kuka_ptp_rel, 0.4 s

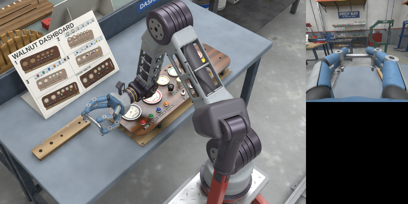R joints 7 42 125 84 95 -76, 705 193 207, 1 100 7, 100 0 -1, 42, tips 18 -29 147, 18 29 146, -18 56 147, -18 -55 147. Torso joints 441. Base. Camera 0 632 1184, 46 -48 -74, -72 -69 0

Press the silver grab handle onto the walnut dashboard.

GRIP(41.7)
SET_base({forward 0.0, left -46.8, turn_left 0.00})
